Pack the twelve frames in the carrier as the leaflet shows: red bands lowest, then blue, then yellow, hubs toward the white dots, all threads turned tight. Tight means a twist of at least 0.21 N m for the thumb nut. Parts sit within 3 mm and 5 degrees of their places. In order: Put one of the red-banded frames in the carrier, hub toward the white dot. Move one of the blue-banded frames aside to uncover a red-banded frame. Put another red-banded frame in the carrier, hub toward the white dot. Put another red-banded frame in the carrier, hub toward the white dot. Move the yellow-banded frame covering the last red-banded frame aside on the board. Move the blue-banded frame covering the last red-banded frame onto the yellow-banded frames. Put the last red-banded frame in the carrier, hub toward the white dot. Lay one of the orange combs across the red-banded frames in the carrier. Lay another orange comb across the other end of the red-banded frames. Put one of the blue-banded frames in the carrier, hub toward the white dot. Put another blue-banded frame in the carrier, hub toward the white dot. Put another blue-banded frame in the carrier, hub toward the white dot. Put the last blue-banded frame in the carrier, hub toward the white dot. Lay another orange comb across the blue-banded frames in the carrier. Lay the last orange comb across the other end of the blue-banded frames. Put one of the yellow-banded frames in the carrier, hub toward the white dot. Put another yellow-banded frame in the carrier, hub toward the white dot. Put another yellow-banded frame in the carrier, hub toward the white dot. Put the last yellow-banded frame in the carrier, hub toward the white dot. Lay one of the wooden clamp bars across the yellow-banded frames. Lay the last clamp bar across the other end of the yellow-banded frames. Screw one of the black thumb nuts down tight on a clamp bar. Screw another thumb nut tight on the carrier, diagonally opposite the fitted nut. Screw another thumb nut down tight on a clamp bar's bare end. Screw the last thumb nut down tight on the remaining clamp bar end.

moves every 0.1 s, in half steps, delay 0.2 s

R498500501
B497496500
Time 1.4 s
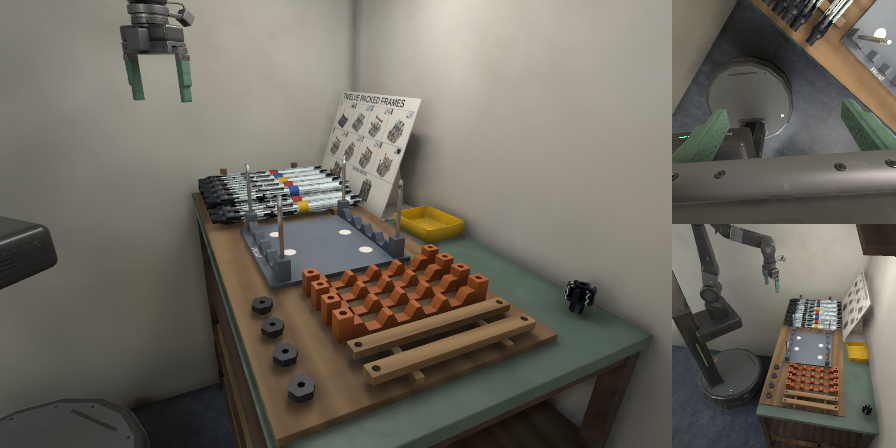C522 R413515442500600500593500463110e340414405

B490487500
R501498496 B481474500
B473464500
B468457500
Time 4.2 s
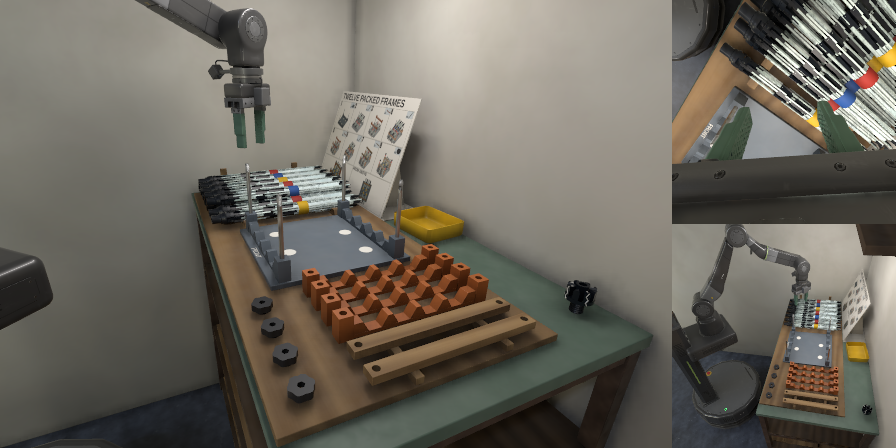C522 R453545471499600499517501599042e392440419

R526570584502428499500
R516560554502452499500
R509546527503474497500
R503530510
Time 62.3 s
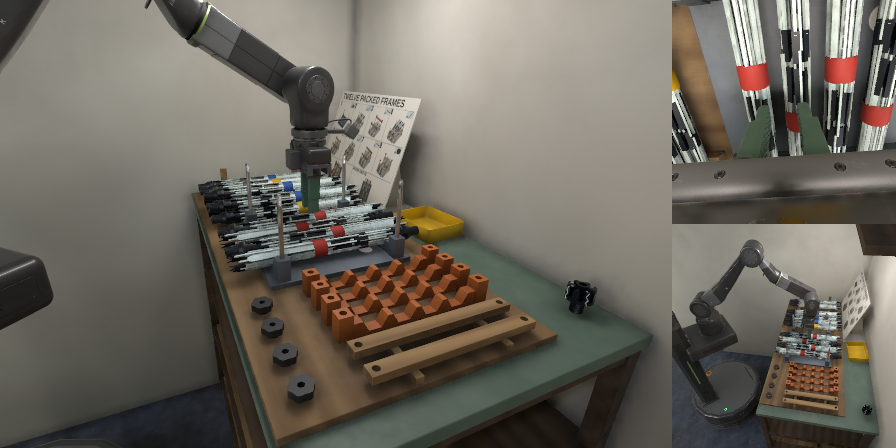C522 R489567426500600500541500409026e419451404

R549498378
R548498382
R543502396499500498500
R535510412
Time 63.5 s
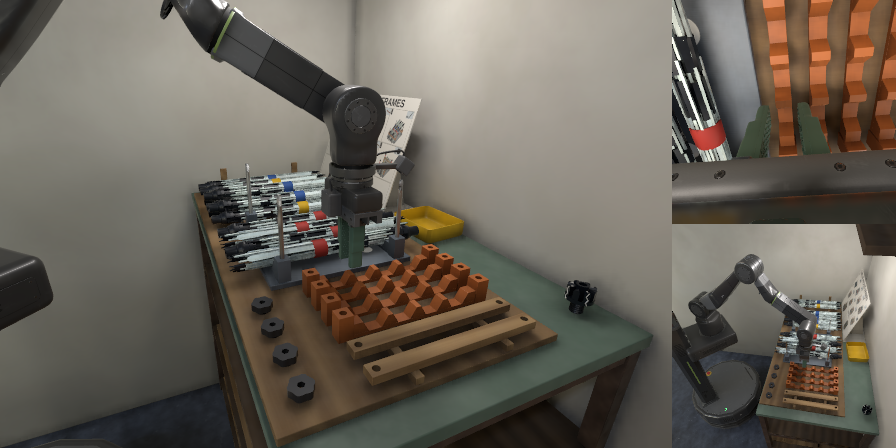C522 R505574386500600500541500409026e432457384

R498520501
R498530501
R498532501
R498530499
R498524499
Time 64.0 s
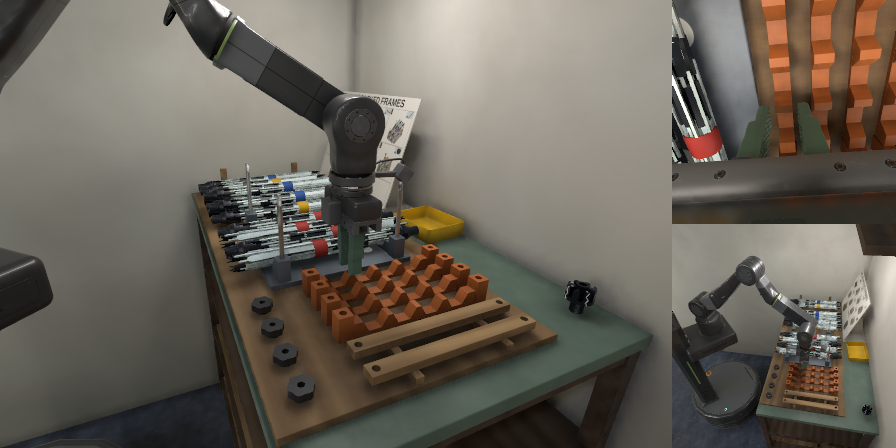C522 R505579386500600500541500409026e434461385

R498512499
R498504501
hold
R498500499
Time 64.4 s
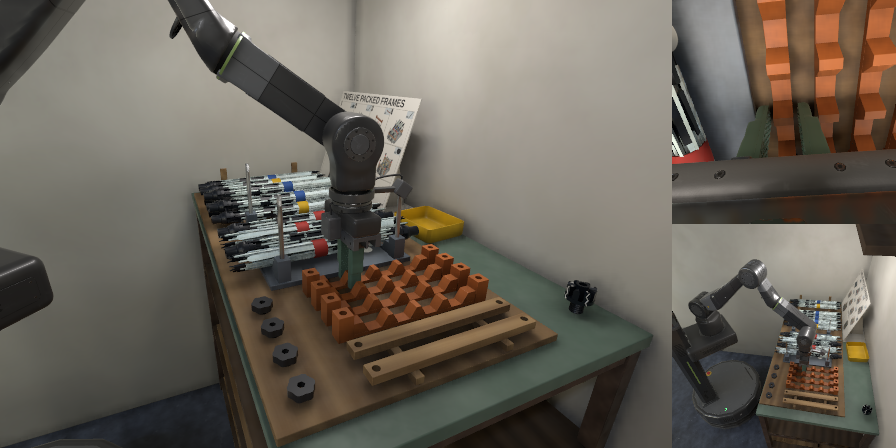C522 R505583386500600500541500409026e436463385

R498498499500500500474
hold
hold
hold
hold
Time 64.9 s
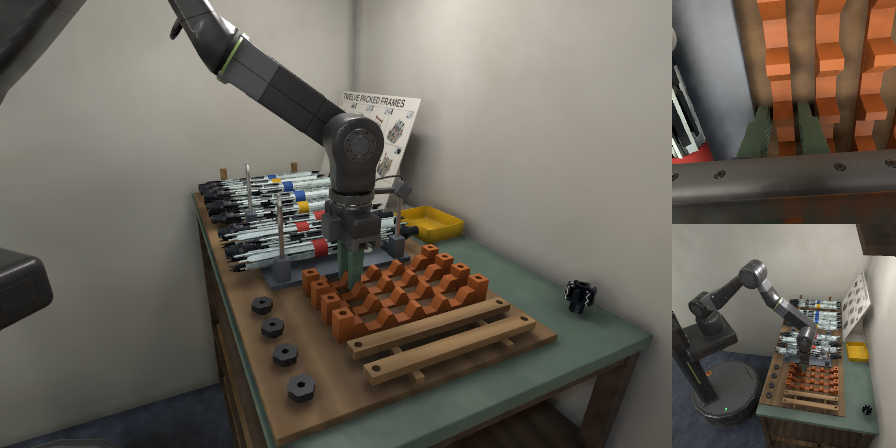C522 R505583386500600500541500409024e436463385

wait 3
R498482499
R498462499
R498430499
R498404501
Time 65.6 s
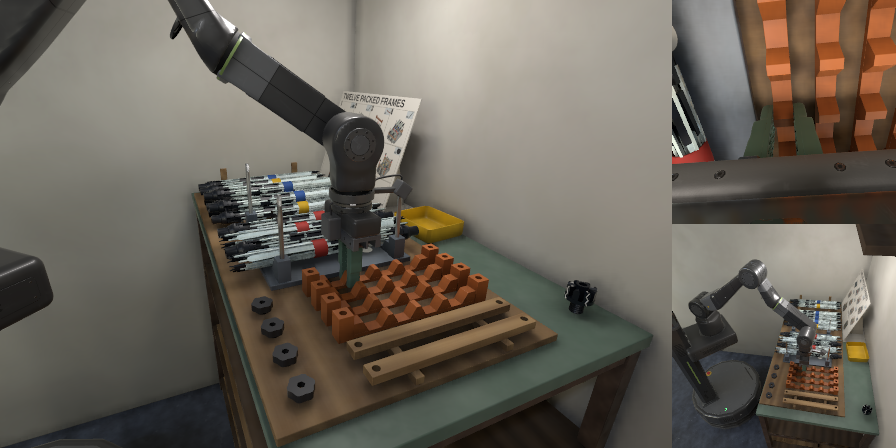C522 R505581386500600500541500409017e435461385

R498390501
R498386501
R499388498
R498394501500498500500
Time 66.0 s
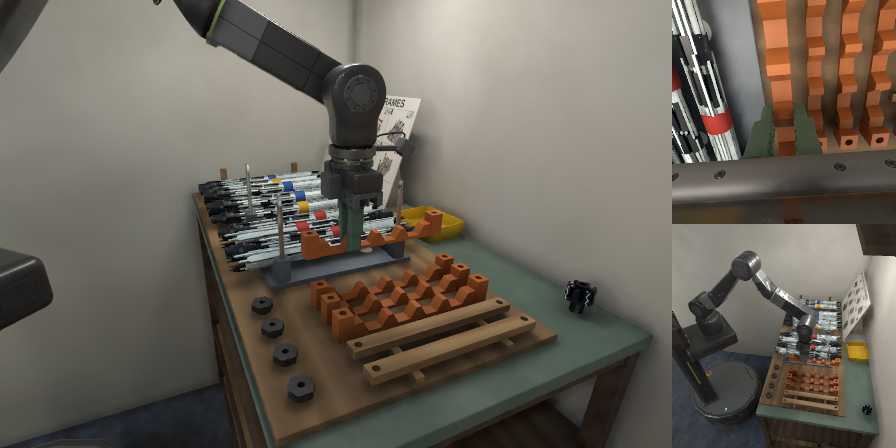C522 R505561386500600500541500409017e426450383

R503418510500488500500
R506446521500474500500
R515474542500450500500
R524490560500428500500
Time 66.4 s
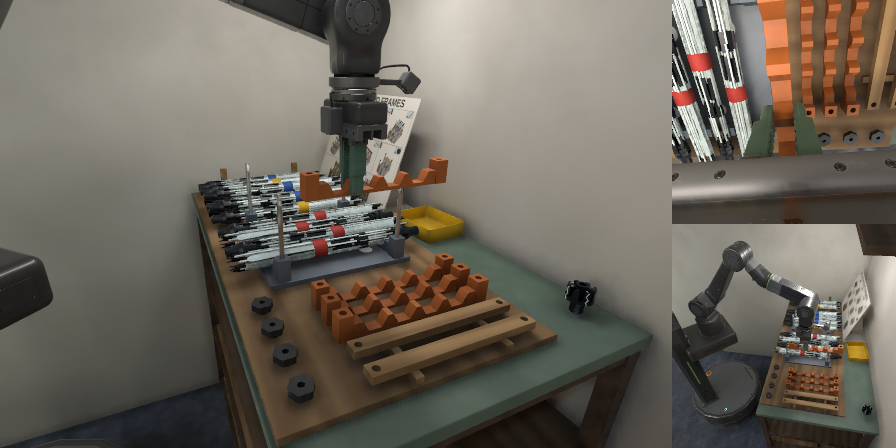C522 R506541387500600500547500412017e421444382

R530498575500410500500
R532498583500400500500
R532498585500396500500
R534498582501398498500
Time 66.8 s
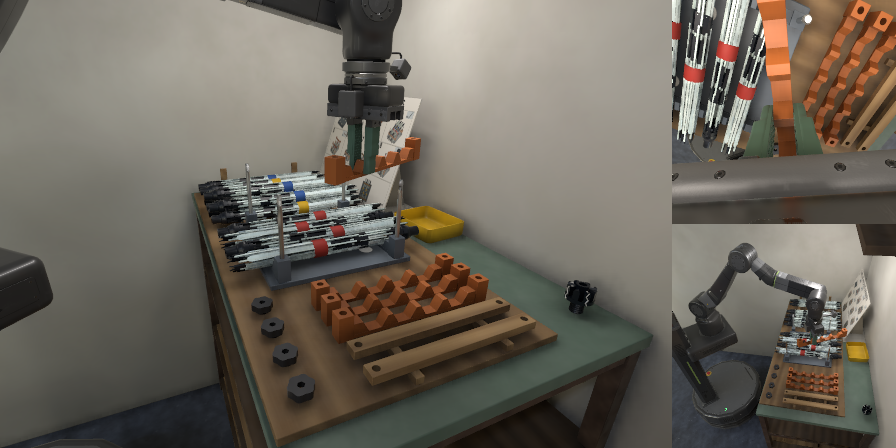C522 R512539401500600500588500452017e425451390

R529498573501408498500
R524498560502424499500
R515500540500450500500
R506504523500472500500
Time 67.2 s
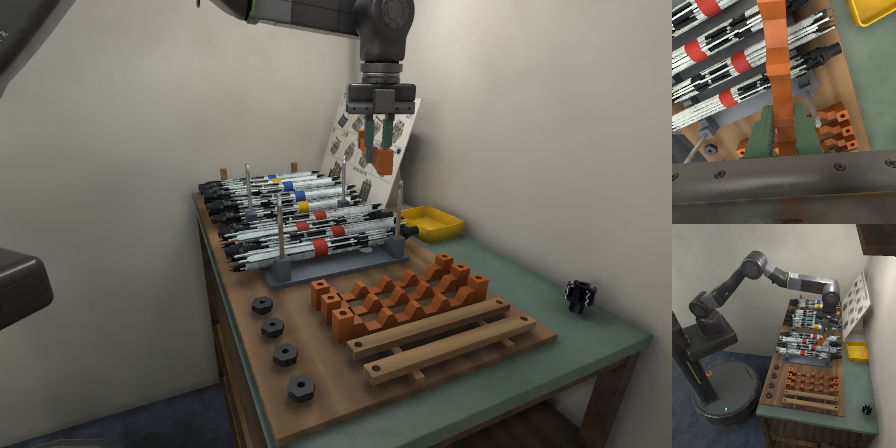C522 R519539418500600499597500523017e431462399

R500512508502488499500
R500518500
R497512497
R498504499
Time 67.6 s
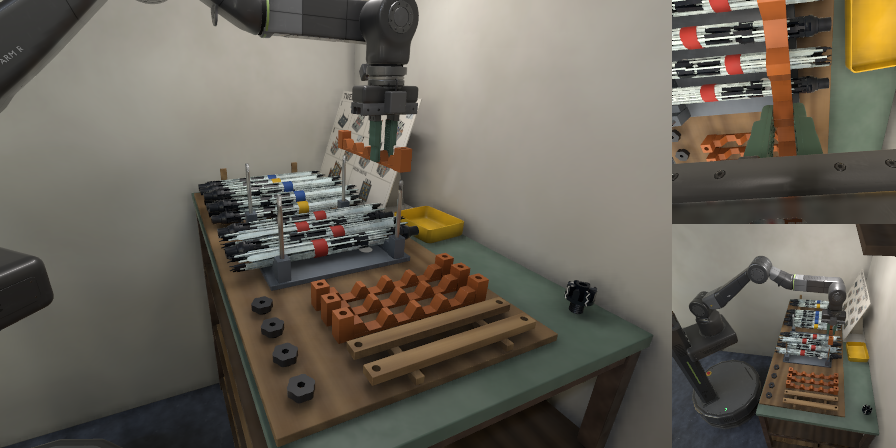C522 R521541423500600500591500541017e432465401

hold
hold
R498500499
R496504499499500498500
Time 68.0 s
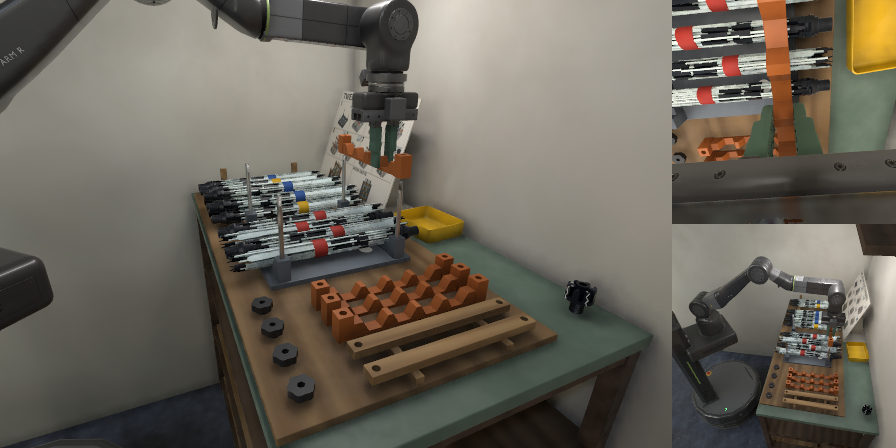C522 R521542423500600500591500541017e432466401

R496510499
R498514501
R498512499
R498504499
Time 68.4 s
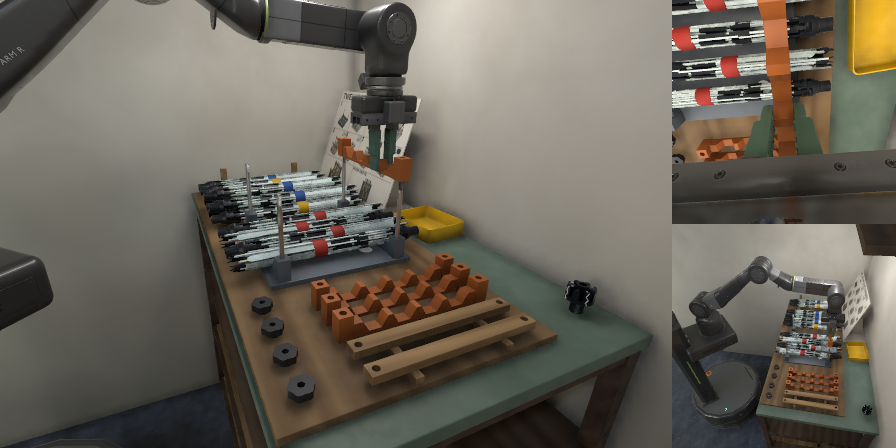C522 R521545423501600499591500541017e432466401

R498498499
hold
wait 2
R498514499
R498534499
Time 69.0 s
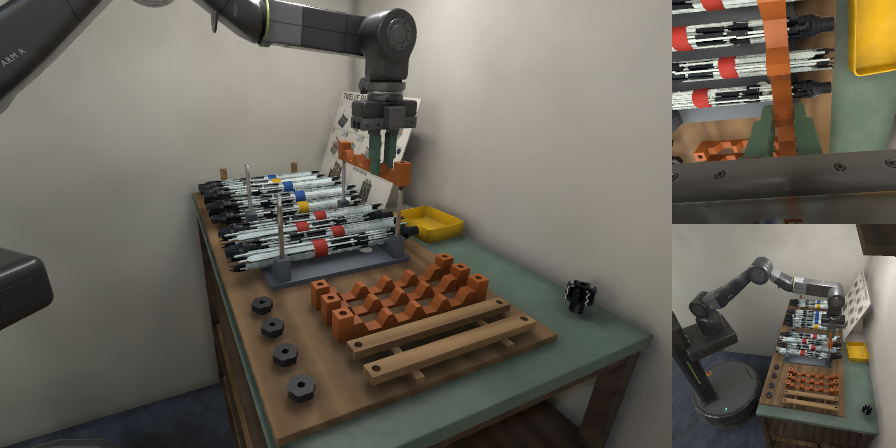C522 R521546423501600500591500541017e432466401

R498556499
R498568499
R496572499
R498564501
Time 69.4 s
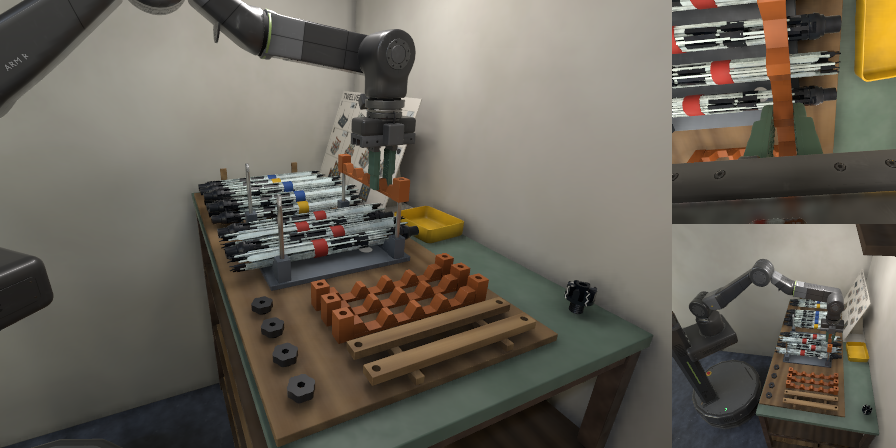C522 R521557423500600499591500541017e435470402

R498550501
R498536499
R498518499
R498508499
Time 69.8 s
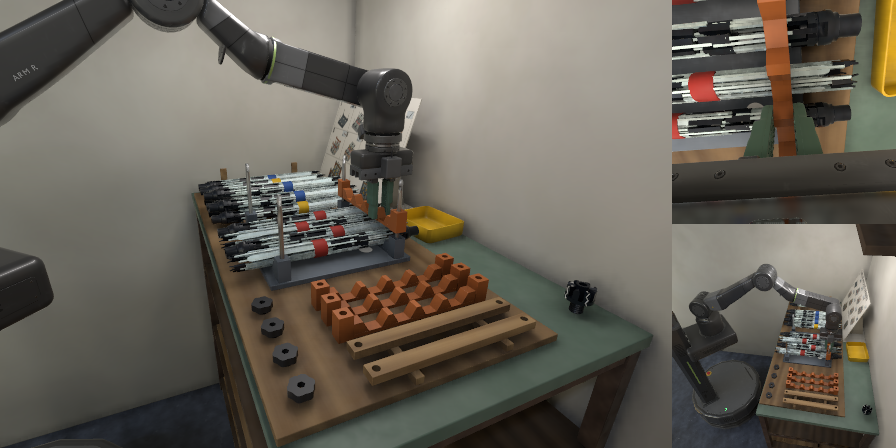C522 R521569423500600499591500541017e437475403

hold
R498498499500500500500
R498498499
hold
R498498499500500500511
hold
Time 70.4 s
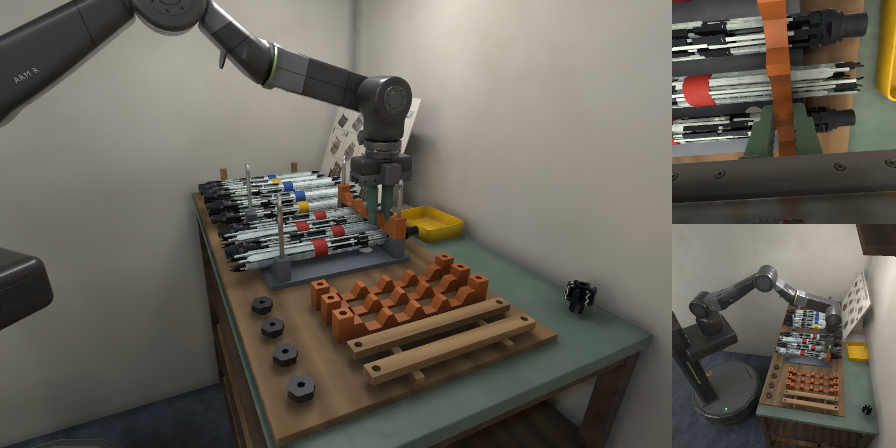C522 R521571423500600500591500541017e437476403

hold
hold
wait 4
R498482499
R498460499
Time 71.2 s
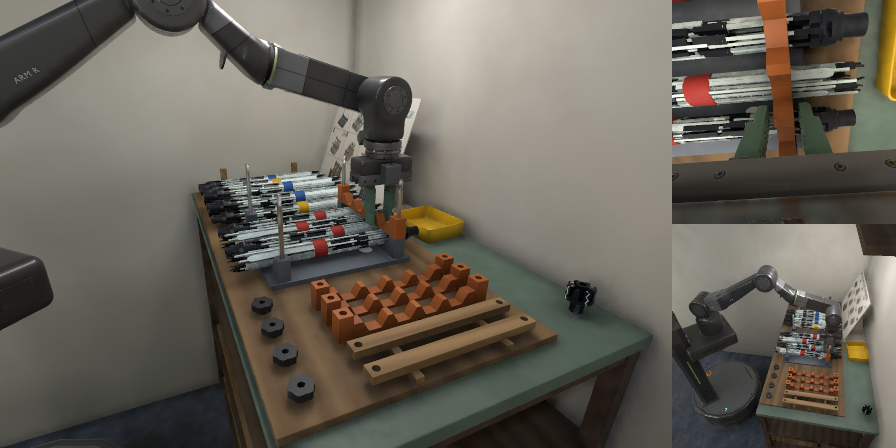C522 R521571423500600500591500541028e437476403

R498430499
R498408499
R496396491500508500500
R492404479500520500500
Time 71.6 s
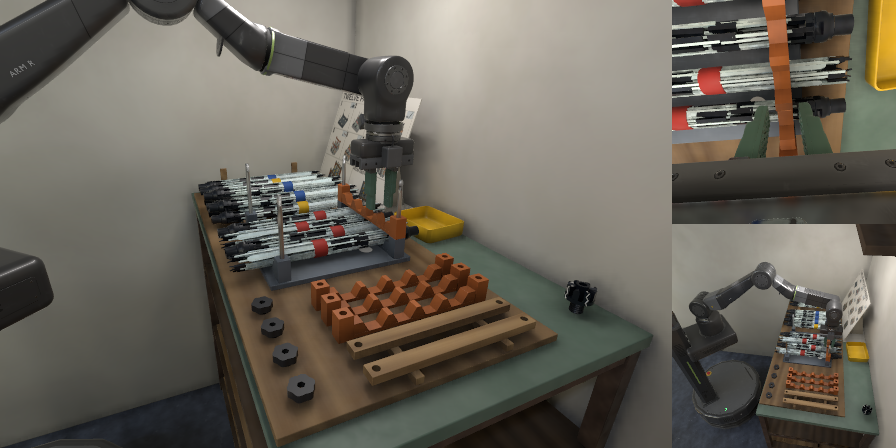C522 R521557423500600500591500541028e434470402

R488436456500542500500
R480472431500566500500
R476508407500588500500
R472534394500602500500
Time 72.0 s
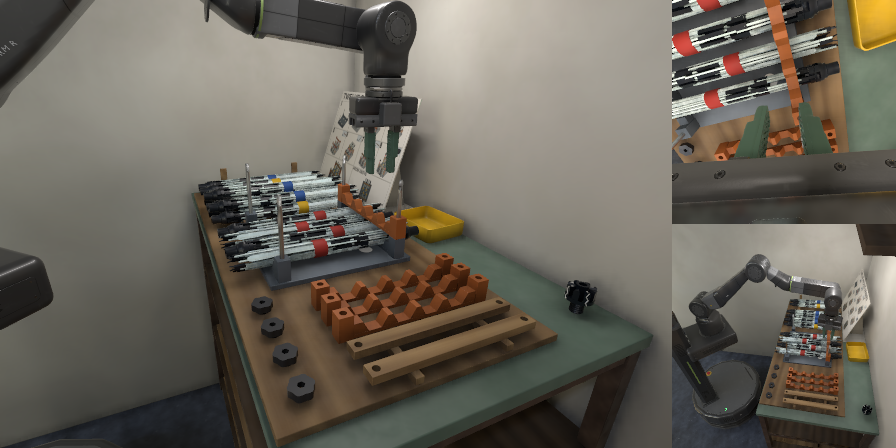C522 R519543413500600500599500511028e430460396

R471558388500610500500
R471572390500608500500
R474578401500596500500
R476578417500580500500
